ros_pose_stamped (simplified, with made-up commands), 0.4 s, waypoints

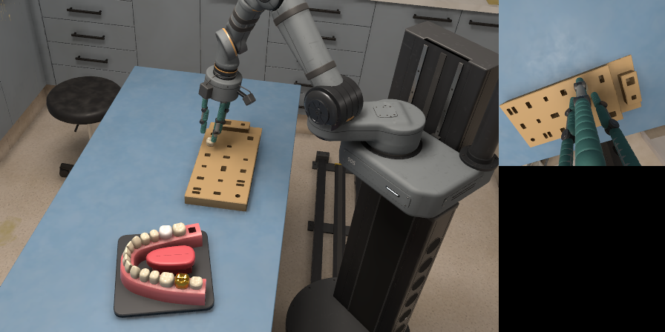R 275 -449 928, 12 -10 -99, -39 -92 4, 39. Base. Camera 996 601 1869, -49 -59 -64, -80 60 5
pose: {position: {x: 0.2746, y: -0.4492, z: 0.9284}, orientation: {x: 0.978, y: -0.194, z: 0.071, w: 0.036}}
gripper: {position: 0.0393}
base: {forward: 0.0000, left: 0.0000, turn_left: 0.000}

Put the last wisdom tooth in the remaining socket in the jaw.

pose: {position: {x: 0.2769, y: -0.4513, z: 0.9229}, orientation: {x: 0.998, y: 0.063, z: 0.009, w: 0.007}}
base: {forward: 0.0000, left: 0.0001, turn_left: 0.000}
